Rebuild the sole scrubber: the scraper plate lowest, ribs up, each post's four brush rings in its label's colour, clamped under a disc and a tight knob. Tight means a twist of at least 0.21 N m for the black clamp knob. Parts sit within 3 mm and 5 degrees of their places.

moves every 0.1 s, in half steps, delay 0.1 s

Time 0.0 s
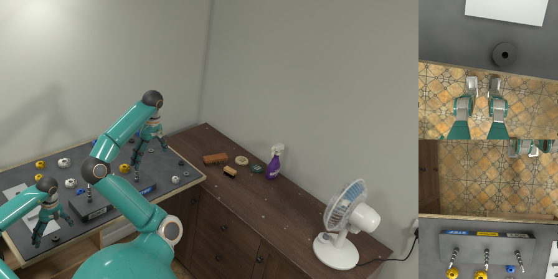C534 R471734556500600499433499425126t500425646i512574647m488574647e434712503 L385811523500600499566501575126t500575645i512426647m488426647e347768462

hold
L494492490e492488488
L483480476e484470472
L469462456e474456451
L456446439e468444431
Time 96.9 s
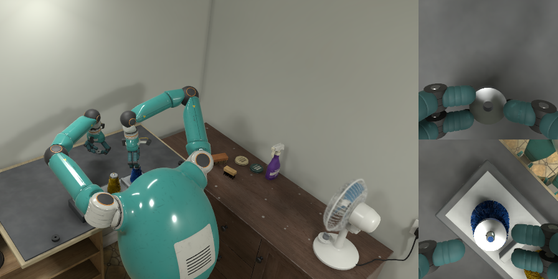C534 R450793622516599499499499400040t500471630i512528631m488528631e502724663 L397813657505598517595500470023t500521629i512482631m488481631e375761576

R484496572499442504500e518522518 L502472416498518500500t500496498i500503498
R479512592499424504500e524534528 L502472416498518500500i500504498m500505497
R479524602499416504500e524544532 L501472414498518500500t500495498m500506497
R479532604497414505500e526546530 L501470414498518498500
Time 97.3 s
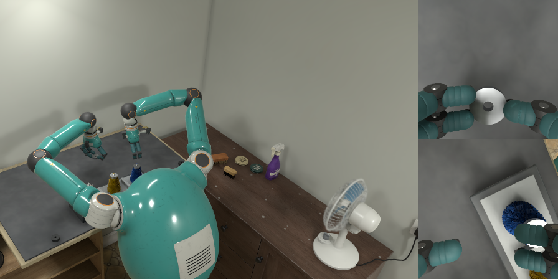C534 R446792639511599505547499412043t500469630i512529631m488529631e508731668 L398806636507598516590501456022t500521629i512482630m488481630e363756558

R479540604497414503500 L503472415498520498500
R479542604497414503500 L502472416498520500500
R479538604497414503500 L502470416498518500500
R479538604497414503500 L502470416498518500500
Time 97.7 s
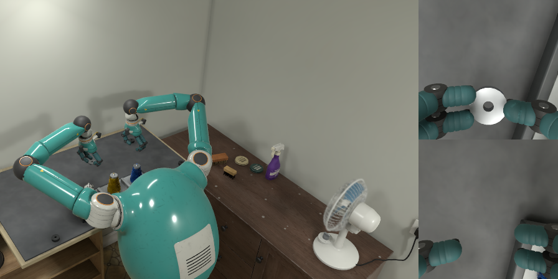C534 R441800663504600507591499458043t500469630i512529631m488529631e512742674 L399799617510598515582500443022t500521629i512482630m488481630e357753542

R479540604495412503500e503536513 L503472415498518500500e488482428
R477540603496412501500 L503474415498518500500
R477540601496416499500 L502476416498518498500
R478540600496418499500 L500484418498518498500
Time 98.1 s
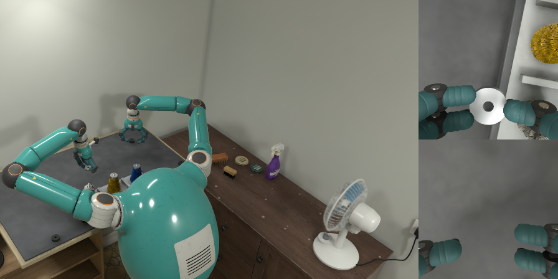C534 R437809686500600504597499523043t500469630i512529631m488529631e510751677 L400793598511598513574501433022t500521629i512482630m488481630e355750526

R476538599496418499500 L501490424498518500500
R476538597498418500500 L502496429498516500500
R480536580498432500500 L501500439500514500500i500503499
R485532558500450500500 L501506451500512500500t500496499m500505498
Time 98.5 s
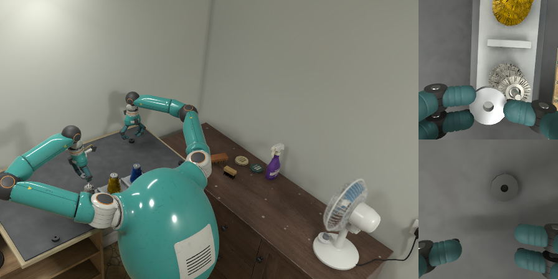C534 R433816705500600500572500569043t500469630i512529631m488529631e502758677 L400792583513598512566500425022t500521629i512482630m488481630e356750514

R491520533502470500500 L501506469
R495508511
R498500502502498500500
R498500500
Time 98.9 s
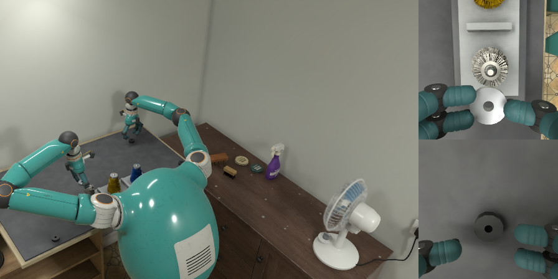C534 R431821713500600500553500585043t500469630i512529631m488529631e495762676 L400792576514598511562500422022t500521630i512482631m488481630e357750506

R498500500500500500500
R498514500 L512500509
R498532500 L525502518e498494536
R500542500 L527508518t500496498i500501500e498494534
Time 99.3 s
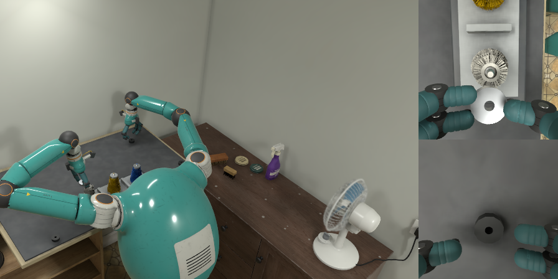C534 R431823713500600500553500585043t500469630i512529631m488529631e495764676 L402792577514598511562500422022t500521630i512483630m488481630e356749510

R500538500t500505500i500497500m500497500 L519510515
R500524500t500514500i500489500m500489500 L509508506
R500514500i500487500m500488500 L502506502
Rt500505500i500495500m500495500 L500514500
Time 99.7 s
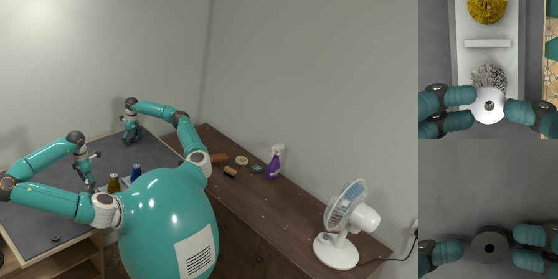C534 R431830713500600500553500585030t500477630i512524631m488524631e495767677 L405794580514598511562500422022t500521630i512483631m488481630e356750514

Rt500497499i500500499m500501499 L500524500
R500502500t500499498i500500498m500500498 L500524500
Rt500502498i500499498m500499499 L500518500
R500500500t500502498i500498498m500498499 L500510500
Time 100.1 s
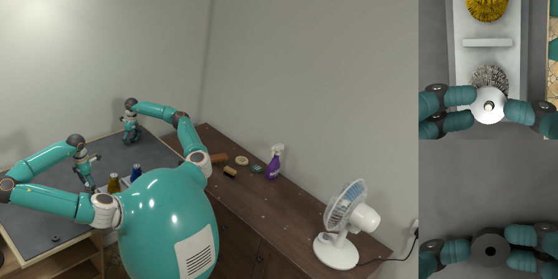C534 R431831713500600500553500585027t500478629i512521631m488522630e495767677 L406798580514598511562500422022t500521630i512483631m488481630e355751514

Rt500504499i500496499m500496499
Rm500496499
Lt500495498i500503499m500506496
Rt500504499m500496499 Lm500507496
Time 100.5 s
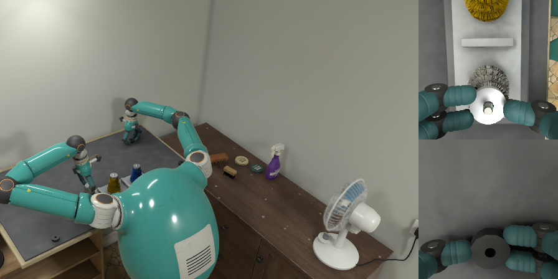C534 R431831713500600500553500585024t500479628i512520630m488521630e495767677 L406799580514598511562500422022t500521629i512482631m488481631e355752513

Ri500496499
R500498500 Lt500496498m500506497
R500482500 Lt500498500i500501500m500503499
R500460500 Lt500501500i500499500m500499500
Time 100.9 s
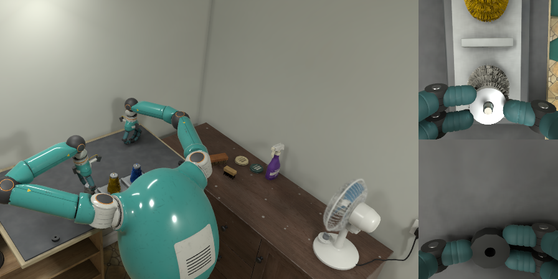C534 R431830713500600500553500585023t500480629i512520630m488520630e495767677 L406799580514598511562500422022t500521629i512482631m488481630e355752513

R500450492500494500500 L500500500t500502500i500498500m500498500
R498450481500488500500 L500498500t500504500i500496500m500496500
R498456465500478500500 Lt500505500i500495500m500495500
R499460451500468500500e522468501 L500496500t500502500m500498500
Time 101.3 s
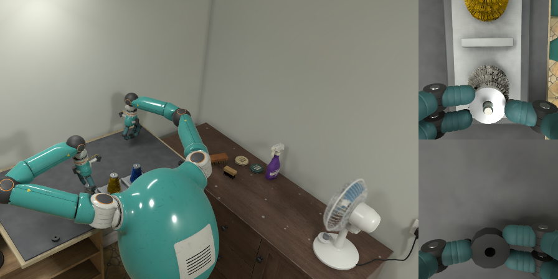C534 R430820710500600500547500588023t500480629i512520630m488520630e498761676 L406799580514598511562500422027t500523629i512480631m488478630e355752514

R498468434498456498500 L500478500t500507500i500491500m500493500
R498472418498446498500 L498454500500496500500t500506501
R496476407498440500500 L495454497500482500500t500505501
R498476407500438500500 L489468495500466498500t500502500
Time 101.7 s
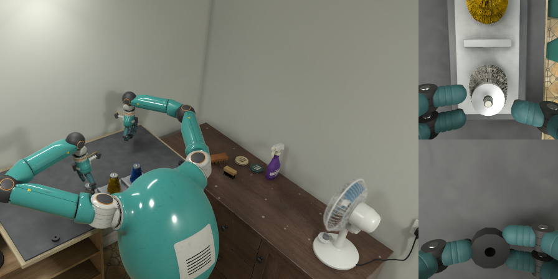C534 R430812694501600500513500599023t500480629i512520630m488520630e502755677 L405793580513598511564500424041t500530629i512472631m488472631e356749513

R496476407498438500500 L479486493500442498500e509484467
R497476405498438500500 L474498490500422498500e511486461
R497476405498438500500 L472502490502412498500e511488459
R496476407498438500500 L470504489502410498500e510490463
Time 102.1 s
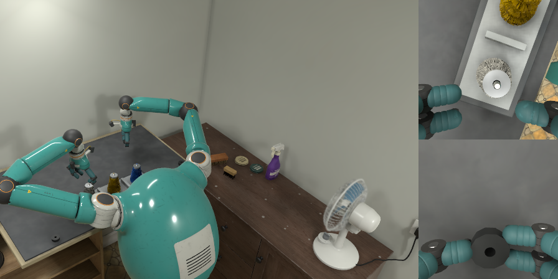C534 R429807673500600501465500594023t500480629i512520630m488520630e503752676 L400790578507598517593500462043t500531629i512470631m488470631e358746505

R497478405498438500500 L470504489502410498500
R497476405498438500500 L470502489502410500500
R496476407498438500500 L472504490502408500500
R496476407498440500500e465482484 L471504491502408500500
